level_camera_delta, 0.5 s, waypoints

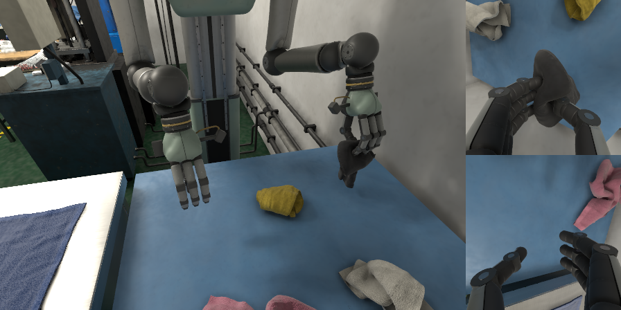R -99 396 367, 13 93 -35, 32 -37 -87, 50, tips 0 -35 145, 23 32 146, 0 33 147, -23 33 146. L 321 375 501, 13 93 -35, -36 38 85, 11, tips 0 14 145, 23 -10 146, 0 -16 148, -23 -11 146. Base. Camera 1378, -1 62 78, 100 2 0

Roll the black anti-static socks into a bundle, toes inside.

R500500500500500500501t500499500i500501500m500500500r500500500 L542515483498489500489t500493497i500502499m500508497r500503499 B500500500
